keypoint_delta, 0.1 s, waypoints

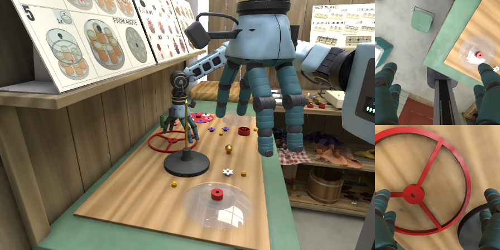R -33 374 858, 0 100 -1, 74 0 -67, 112, tips 19 -73 127, 19 73 127, -19 73 127, -19 -73 127. L 86 111 294, 0 100 0, -25 0 97, 112, tips 19 66 131, 19 -66 131, -19 -66 131, -19 66 131. Base. Camera 427, 0 36 93, 100 1 0

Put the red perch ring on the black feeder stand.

R501523499500501500499500498t500500500i500500500m500500500 L500500499499501500499501500 B499499500
